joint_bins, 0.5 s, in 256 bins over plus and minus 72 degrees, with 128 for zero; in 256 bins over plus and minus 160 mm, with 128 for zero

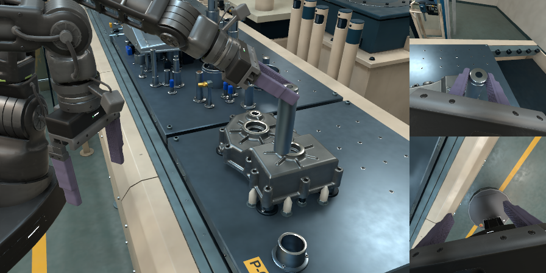R joints -68 26 -26 90 -4 80 44, 384 79 204, 0 0 -100, 0 -100 0, 110. L joints -75 15 -87 104 -45 18 45, 645 385 278, 78 34 -53, 39 -92 -1, 37. Torso joints 595. Camera 764 -300 617, -34 76 -55, 91 41 0

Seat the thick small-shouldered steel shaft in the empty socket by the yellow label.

128 128 128 128 128 128 128 255 165 130 180 119 148 124 101 0 128
